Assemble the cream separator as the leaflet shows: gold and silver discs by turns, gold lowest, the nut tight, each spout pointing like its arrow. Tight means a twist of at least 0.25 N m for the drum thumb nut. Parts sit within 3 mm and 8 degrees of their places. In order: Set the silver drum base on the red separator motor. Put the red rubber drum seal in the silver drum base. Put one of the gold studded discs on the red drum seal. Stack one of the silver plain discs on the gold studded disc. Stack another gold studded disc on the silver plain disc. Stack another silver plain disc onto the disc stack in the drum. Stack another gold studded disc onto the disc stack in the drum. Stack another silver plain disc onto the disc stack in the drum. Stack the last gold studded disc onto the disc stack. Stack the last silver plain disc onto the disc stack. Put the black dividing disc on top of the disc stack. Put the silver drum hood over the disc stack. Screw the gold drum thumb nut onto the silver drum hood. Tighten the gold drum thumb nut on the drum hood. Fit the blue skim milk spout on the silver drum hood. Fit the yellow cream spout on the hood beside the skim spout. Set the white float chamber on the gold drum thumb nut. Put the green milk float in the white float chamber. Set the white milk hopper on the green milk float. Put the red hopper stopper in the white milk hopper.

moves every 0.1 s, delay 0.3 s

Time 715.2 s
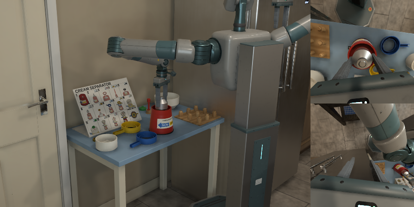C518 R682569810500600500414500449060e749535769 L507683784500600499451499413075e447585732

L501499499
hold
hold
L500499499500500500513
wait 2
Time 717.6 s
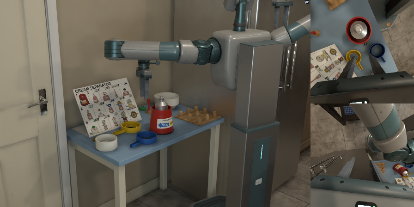C518 R682569809500600500414500449060e749535769 L479669772502600499546499411052e448583696

L443536474500464502500
L444537475500464502500
L444538475500463501500e501505493
L445539476500462501500e500503499
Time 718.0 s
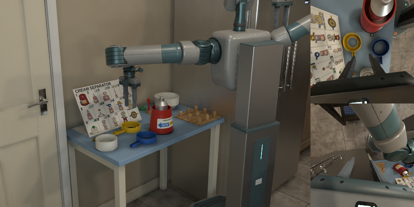C518 R682569809500600500414500449060e749535769 L456681763502600500584498445052e452589681

L445539476500461501500e500505503
L445540476500459502500e498508507
L446540476500456501500e496510513
L449539478500452501500
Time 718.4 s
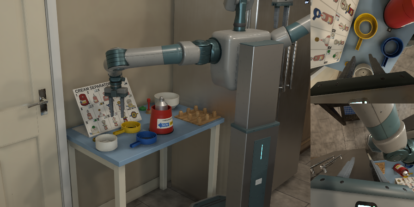C518 R682569809500600500414500449060e749535769 L440693755502600500598498480052e452591680

L454535481500450501500
L465528486500454502500
L476519490500462502500
L488510495500476502500
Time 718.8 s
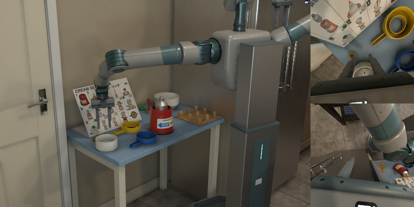C518 R682569809500600500414500449060e749535769 L421707748502600500595498530052e451593683

L495503497500488501500
hold
hold
L501499500
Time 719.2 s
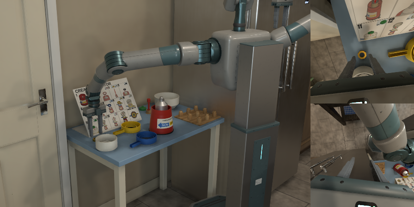C518 R682569809500600500414500449060e749535769 L411715743501600500571499570052e450596688

hold
hold
hold
L502498500
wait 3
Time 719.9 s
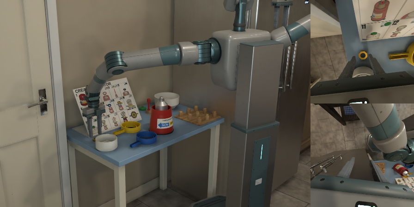C518 R682569809500600500414500449060e749535769 L411715743501600500569499572052e450596688

L501507501500503500500
L502514503500505500500
L502521503500505500500
L501521502
L501515500
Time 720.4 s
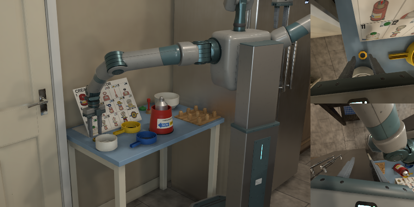C518 R682569809500600500414500449060e749535769 L411716744501600500570499571052e449597690

hold
hold
L501499499500500501478
hold
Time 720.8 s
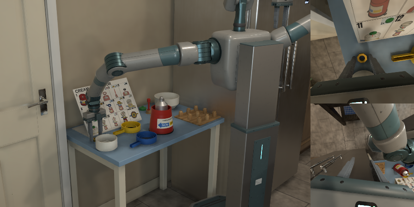C518 R682569810500600500414500449060e749535769 L411723745501600500573499569052e449599693

hold
hold
L501497500
L502489500
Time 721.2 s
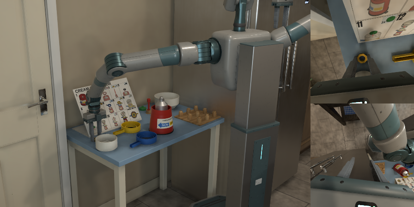C518 R682569809500600500414500449060e749535769 L411723744501600500573499569036e449600693

L504478501500499500504
L512466504500493500500
L523457509500486500500
L535451514500481500500
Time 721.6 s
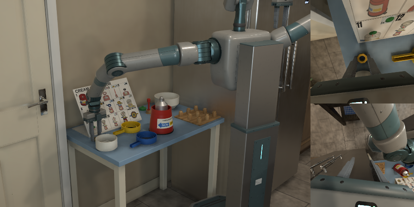C518 R682569809500600500414500449060e749535769 L411722744500600500573500569037e449599693

L544450518500480499500
L550452520500481499500
L554454521500483499500
L556457522500484499500
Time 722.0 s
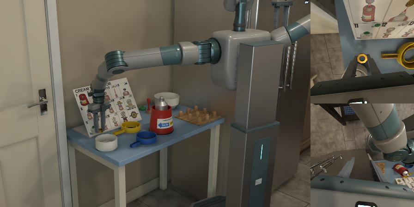C518 R682569809500600500414500449060e749535769 L421706749500600501559500581037e451594683

L558458523500484499500
L559460523500485499500e498492503
L560462524500485500500e495492510
L561464524500485499500e493491517
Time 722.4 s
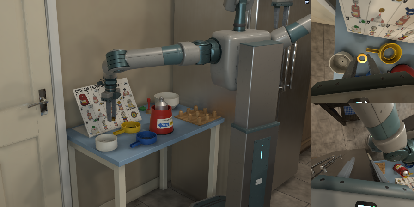C518 R682569809500600500414500449060e749535769 L439692756500600501542499591037e453592678

L561465525500485499500e493492522
L562466525500485499500e492490530
L563468525500485499500e490489535
L563470525500485499500e490487542
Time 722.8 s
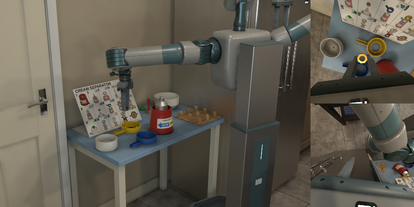C518 R682569809500600500414500449060e749535769 L456681763499600501527499596037e452590680

L564472525500484499500e490485549
L565475526500482499500
L565478526499480499500
L561486524500478499500
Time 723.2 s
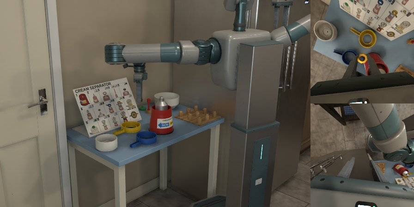C518 R682569809500600500414500449060e749535769 L476670772499600501510499599037e449586691

L556494521500478499500e500490566
L542505516500480499500
L528512510500485499500
L514512504500491499500
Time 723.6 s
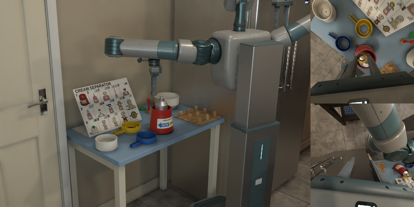C518 R682569810500600500414500449060e749535769 L497664780499600501487499599037e446581712

hold
hold
hold
L501499499
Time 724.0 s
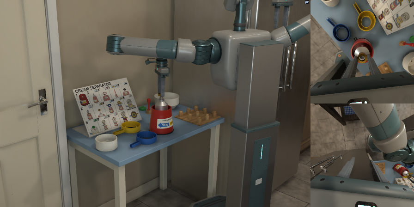C518 R683570810500600500414500449060e749535769 L506667784500600500471499596037e447581726

hold
L501500500
L501502500
L500504500
L500506499
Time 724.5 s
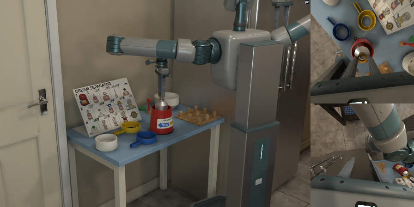C518 R682570810500600500414500449060e749535769 L507667784500600501470499595037e447582726

L500506499
L500506499
L501506499
L501506499
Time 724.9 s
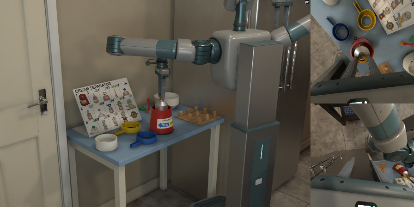C518 R682569810500600500414500449060e749535769 L507669784500600501470499595037e447582727

L501505499
hold
L500499499
hold
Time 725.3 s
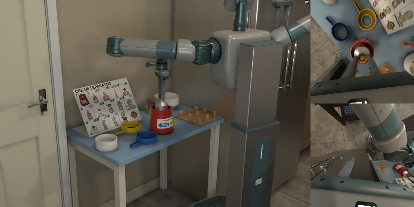C518 R682569810500600500414500449060e749535769 L507671784500600501470499595037e447584727

hold
hold
hold
hold
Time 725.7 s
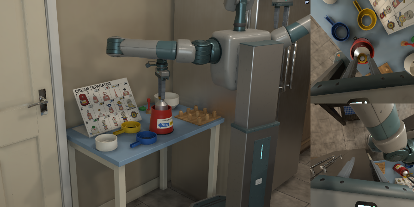C518 R682570810500600500414500449060e749535769 L507671784500600501470499595037e447584727

L500499500500522501500
L500499500500544500500
L501499500500561500500e500494502
L501499499501566500500
L501499499501568500500
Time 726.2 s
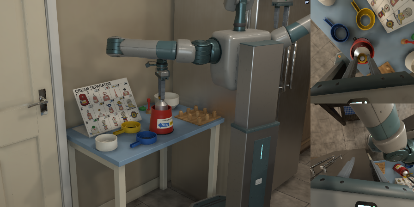C518 R682569809500600500414500449060e749535769 L507671784500600500490500599037e447584727

L501499500501569500500e500494500
L501499500500569500500
L501499500500569500500e500494502
L501499500501568499500e501494500
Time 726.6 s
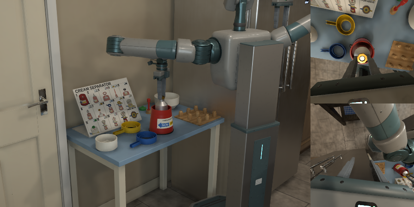C518 R682569810500600500414500449060e749535769 L507671784500600500554500584037e447583728

L501499500501568499500
L501499500501568499500e501493501
L501499500500569499500
L501499500500569499500
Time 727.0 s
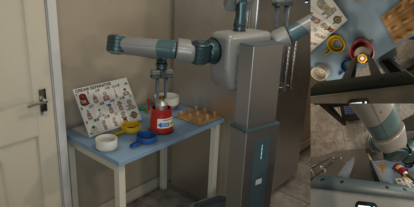C518 R682569809500600500414500449060e749535769 L506671784500600499598500520037e447581729

L501499499500569499500e501495502
L501499499501569499500
L501499499501569500500e502494503
L501499499500568500500
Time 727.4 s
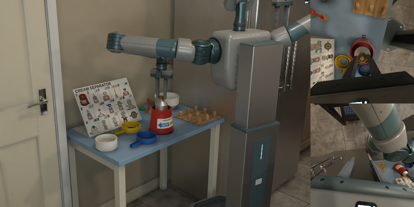C518 R682569809500600500414500449060e749535769 L506671784500600499583499444037e447579729

L501499499500568500500e502492505
L501499499500568500500
L501499499500569500500
L501499499500569500500e501493502
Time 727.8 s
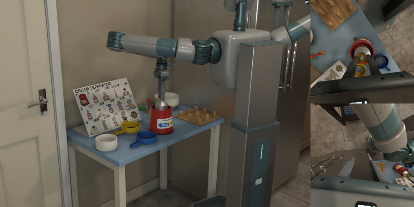C518 R682569809500600500414500449060e749535769 L506671784500600499518499402037e448577730

L501499499500569500500
L501499499499569500500
L501499499499569500500e502493505
L501499499500569500500
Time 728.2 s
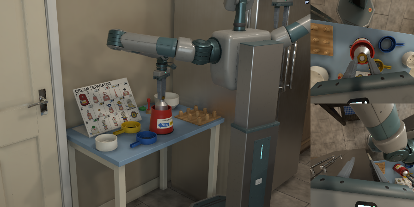C518 R682570810500600500414500449060e749535769 L506671784499600500443499418037e448575731

L501499499500568500500
L501499499500568500500e499505497
L500499499500565500500
L500499499500550500500
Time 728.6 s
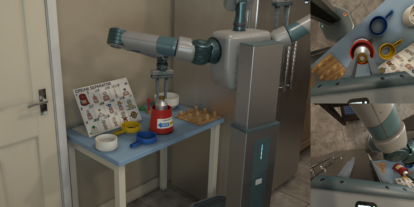C518 R682569810500600500414500449060e749535769 L507672784499600500401499484037e448573732

L500499499500531500511
L501499500500514500500
hold
hold
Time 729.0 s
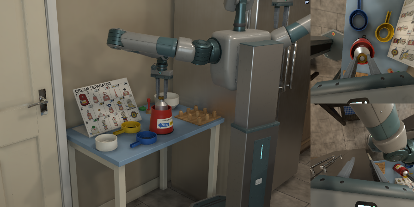C518 R682569810500600500414500449060e749535769 L506672784499600501413499550037e448574731

L500500499500497500500
L500500499500478500500
L500500499500457500500e500503501
L500499499500441500500
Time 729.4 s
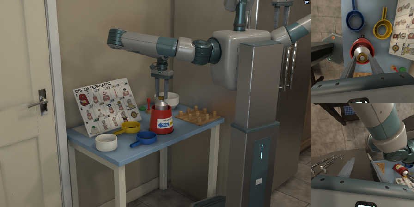C518 R683570810500600500414500449060e749535769 L507672784499600500417499556048e448574731

L500499499500435500500
L500499499500433500500e499507498
L500500498500432500500
L500500499500432500500e500503500
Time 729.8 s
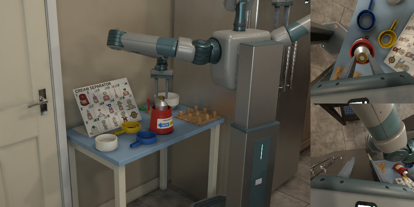C518 R682569810500600500414500449060e749535769 L507672784499600500401499512048e448575731

L501499499500432500500
L501499499500433500500
L501499499500433500500e500506499
L500500499500432500500
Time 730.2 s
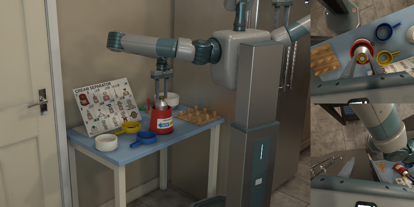C518 R682569809500600500414500449060e749535769 L506672784500600499428499431048e447577730

L500499499500432500500
L501500498500432500500e500505498
L501499499500433500500
L501499499500433501500
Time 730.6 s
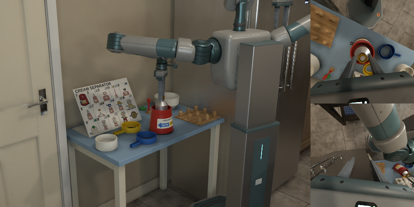C518 R682570810500600500414500449060e749535769 L506672784500600499498499400048e447580729

L501499499500432501500e499506498
L501500499500432500500
L500500499501432500500e499503495
L500499499501432500500
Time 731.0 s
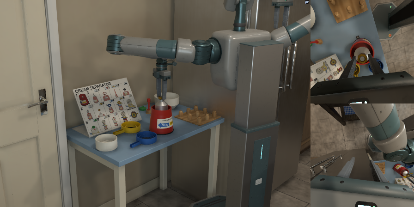C518 R682569810500600500414500449060e749535769 L507672784500600499569499427048e447582729

L500499499500432500500
L500499499500433500500e500505498
L500500500500433500500
L500499500500433501500
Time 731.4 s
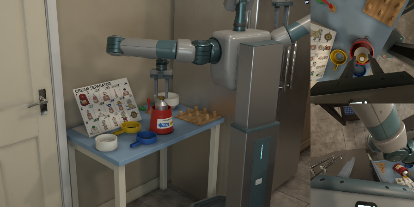C518 R682569810500600500414500449060e749535769 L507672784501600500599499488048e447583728

L501499500500436500500e500503500
L501499499500454500500
L501500499500475500500
hold
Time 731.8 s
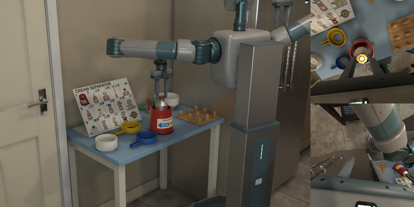C518 R682569810500600500414500449060e749535769 L507672784501600500579499561048e447585727

hold
L500499499
hold
hold
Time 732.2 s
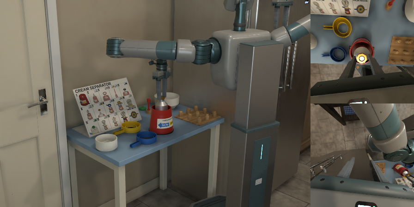C518 R682569809500600500414500449060e749535769 L507672784501600501557499582048e447585727

hold
L499499499
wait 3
L501500498500500500482
hold
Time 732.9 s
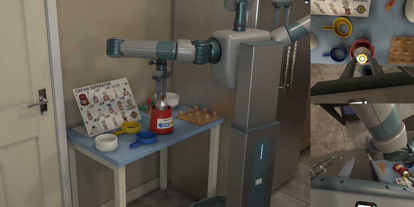C518 R682569810500600500414500449060e749535769 L506672784501600500557499582048e447585726

hold
hold
L500500499500503500500
L500500499500521500504
L500500499500542500500
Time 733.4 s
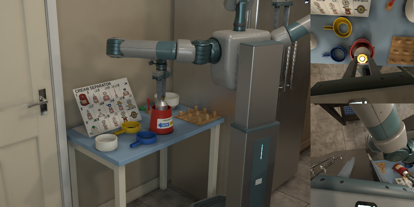C518 R682569810500600500414500449060e749535769 L506672784501600500557499582037e447585726

L501500499500558500500e500497502
L501500499500565500500
L501500499500566500500e500494503
L500500499500567500500
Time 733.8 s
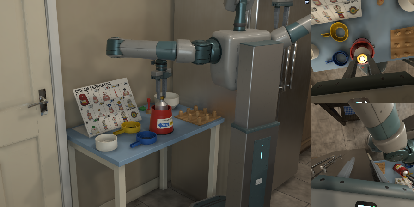C518 R683570810500600500414500449060e749535769 L506672784501600500577499563037e446585726

L500500499500567500500e501493504
L500500499500567500500
L500500499500567500500e501494504
L500500499500567500500
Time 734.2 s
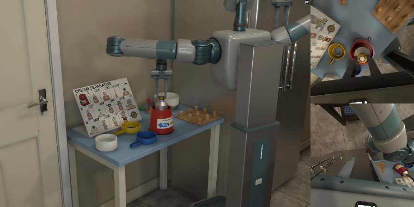C518 R682569810500600500414500449060e749535769 L506672784501600500600499492037e447584727

L500500499500567500500e501492504
L500500499500567500500
L500500499500567500500
L500500499500567500500
